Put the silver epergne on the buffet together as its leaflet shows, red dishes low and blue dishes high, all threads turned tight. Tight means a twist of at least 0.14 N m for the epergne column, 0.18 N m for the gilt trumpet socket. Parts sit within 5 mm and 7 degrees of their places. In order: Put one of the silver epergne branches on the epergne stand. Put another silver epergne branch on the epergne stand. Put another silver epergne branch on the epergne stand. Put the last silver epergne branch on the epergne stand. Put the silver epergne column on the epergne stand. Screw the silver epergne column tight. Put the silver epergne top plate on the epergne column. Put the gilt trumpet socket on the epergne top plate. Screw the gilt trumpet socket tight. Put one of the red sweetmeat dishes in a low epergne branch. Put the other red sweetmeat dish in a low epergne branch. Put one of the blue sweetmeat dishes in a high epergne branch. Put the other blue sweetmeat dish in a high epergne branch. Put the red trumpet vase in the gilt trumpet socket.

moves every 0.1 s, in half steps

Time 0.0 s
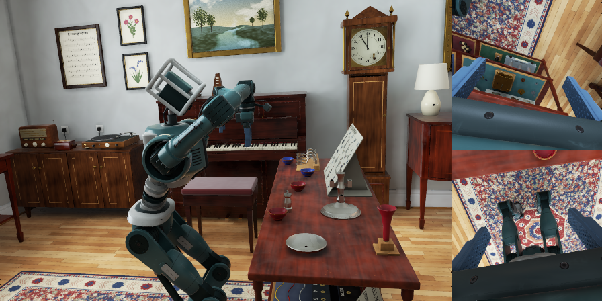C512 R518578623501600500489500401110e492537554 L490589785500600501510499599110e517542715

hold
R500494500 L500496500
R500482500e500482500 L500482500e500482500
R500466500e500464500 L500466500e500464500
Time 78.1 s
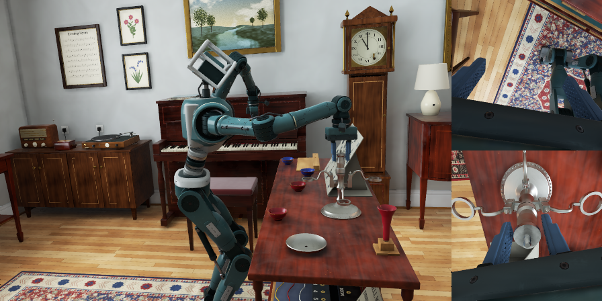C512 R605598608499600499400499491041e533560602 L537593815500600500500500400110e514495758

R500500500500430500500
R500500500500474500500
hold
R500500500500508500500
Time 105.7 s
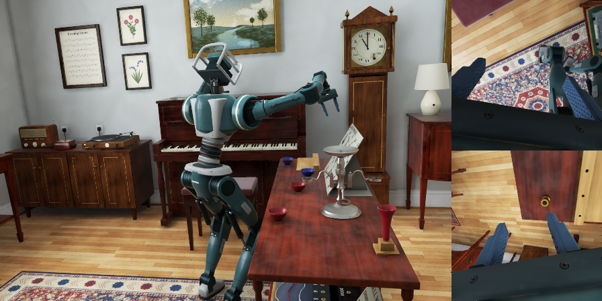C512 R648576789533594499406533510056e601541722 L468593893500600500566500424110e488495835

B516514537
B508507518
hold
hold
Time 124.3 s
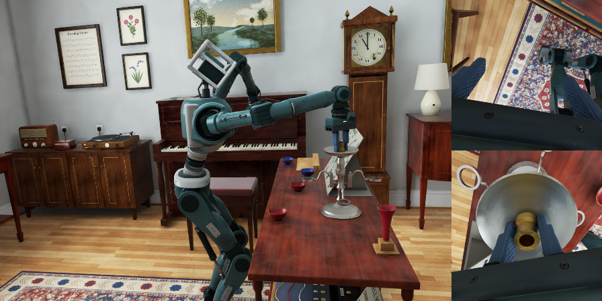C512 R605588608500600499407500463030e532547602 L537593815500600500500500400110e514495758

R500500500502572501500
R500500500500604500500
R500500500500614500500
R500500500500618500500
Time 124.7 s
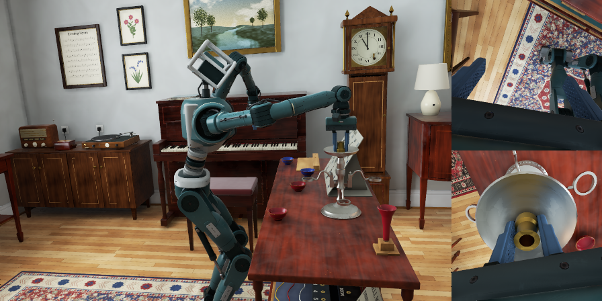C512 R605588608500600500403500525030e532548602 L537593815500600500500500400110e514495758

R500500500500618500500
R500500500500616500500
R500500500500616500500
R500500500500618500500e500492500
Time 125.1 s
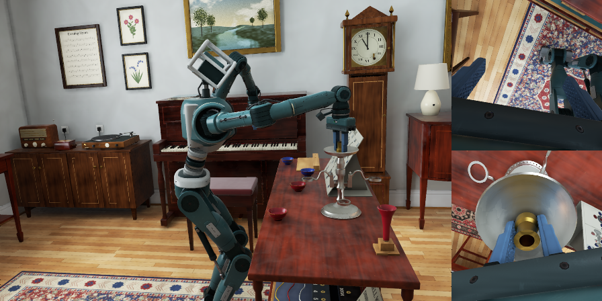C512 R605588608500600500466500594030e531548602 L537593815500600500500500400110e514495758

R500500500500616500500
R500500500500616500500
R500500500502616501500
R500500500502616501500
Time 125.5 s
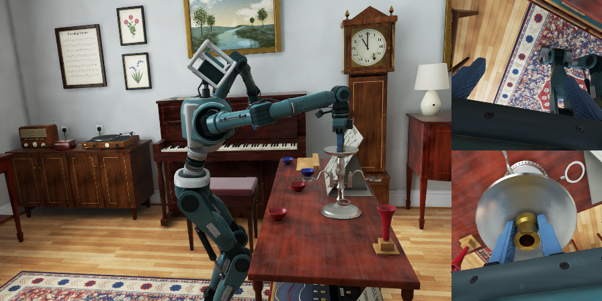C512 R605588608500600500549500587030e531547602 L537593815500600499500499400110e514495758

R500500500500616500500
R500500500500616500500
R500500500500616500500e497492500
R500500500500618500500
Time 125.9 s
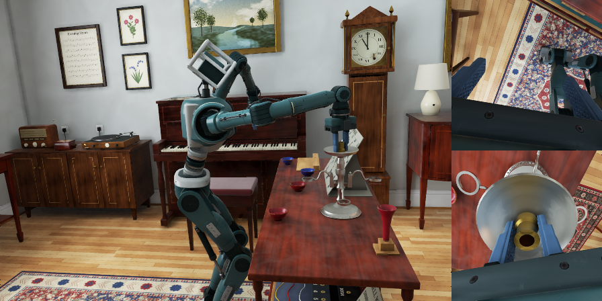C512 R605589608500600500598500520030e531547602 L537593815500600499500499400110e514495758

R498500499500618500500
R498500499502616501500
R498500499502616501500
R498500499500616500500
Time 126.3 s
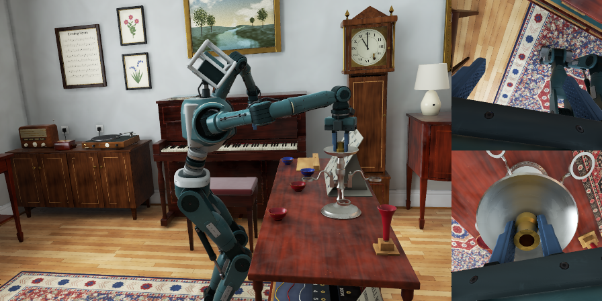C512 R605589608501600500579500439030e531546602 L537593815500600500500500400110e514495758

R498500499500618500500
R498500499500592500500
R498500499500546500500
hold
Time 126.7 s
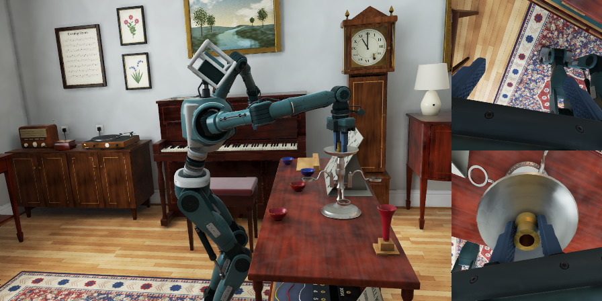C512 R605589608501600500538499407030e531546602 L537593815500600500500500400110e514495758

hold
R498500499499500502511
hold
hold
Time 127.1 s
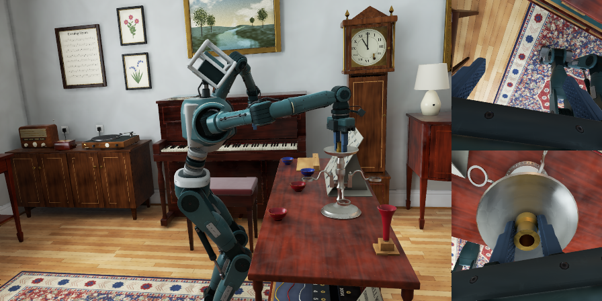C512 R605589608500600499537499407030e531546602 L537593815500600500500500400110e514495758

R498498499500498500500
hold
hold
R502500501500492500500
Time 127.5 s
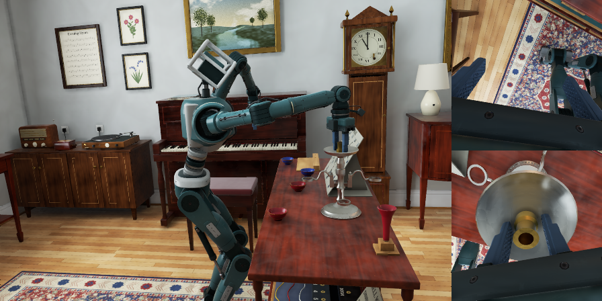C512 R605588608500600499539499408041e531546602 L537593815500600500500500400110e514495758

R502500501500452500500
R500502500500410500500e500496500
R500502500500388500500
R500500500500384500500
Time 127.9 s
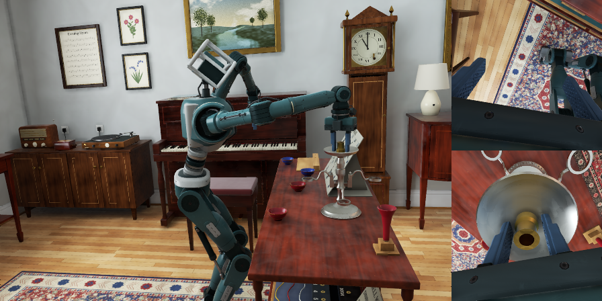C512 R605589608500600500587500450041e531546602 L537593815500600500500500400110e515495758

R500500500500384500500
R500500500500384500500
R500500500500384500500
R500500500500382500500
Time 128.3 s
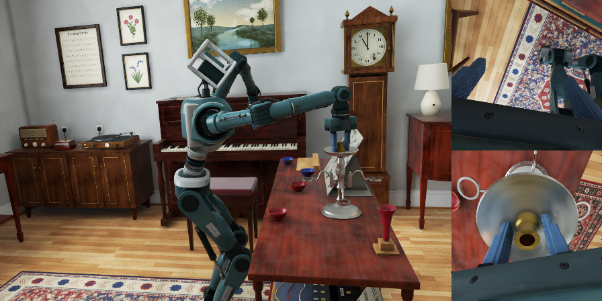C512 R605589608500600500594500533041e531547602 L537593815500600500500500400110e515495758

R500500500500384500500
R500500500500384500500e497498500
R500500500501384498500
R500498500501384498500
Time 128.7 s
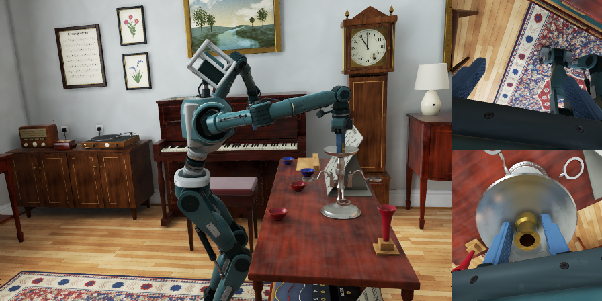C512 R605588608500600500537500593041e531547602 L537593815500600499500499400110e515495758

R500500500498384499500
R500500500498384499500
R500500500500384500500
R500500500500384500500
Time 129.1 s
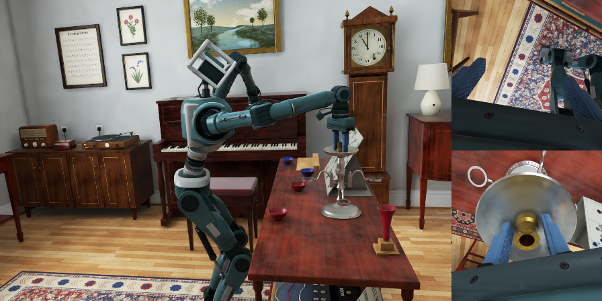C512 R605588608500600500455500589041e531548602 L537593815500600500500500400110e514495758

R500500500500384500500e502496501
R500500500500382500500
R500500500500384500500
R500500500500384500500
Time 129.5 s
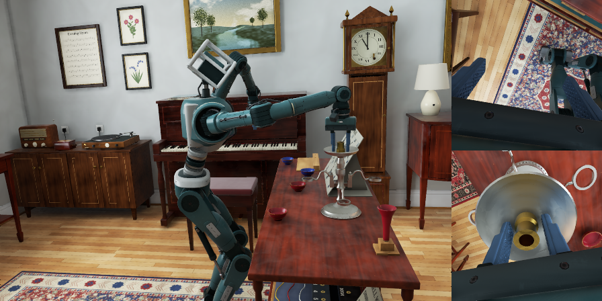C512 R605588608500600500406500534041e532548602 L537593815500600500500500400110e514495758

R500500500500384500500
R500500500500392500460
R500500500500430500500
R500500500500472500500
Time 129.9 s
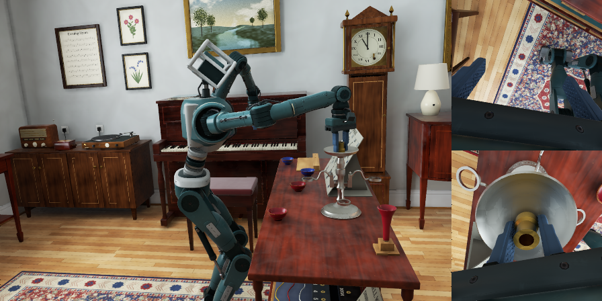C512 R605588608500600500407500462031e532548602 L537593815500600500500500400110e514495758

hold
hold
hold
R500500500500508500500
R500500500500548500500
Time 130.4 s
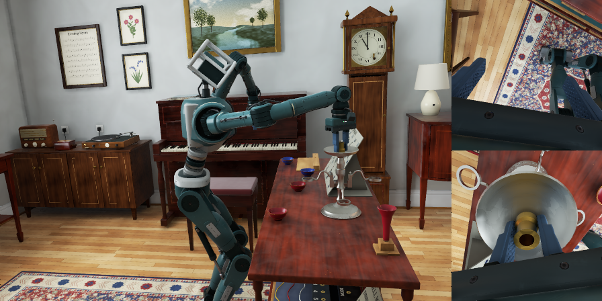C512 R605588608500600500407500463030e532548602 L537593815500600500500500400110e514495758

R500500500500592500500e497492500
R500500500500612500500
R498500499500616500500
R498500499500616500500
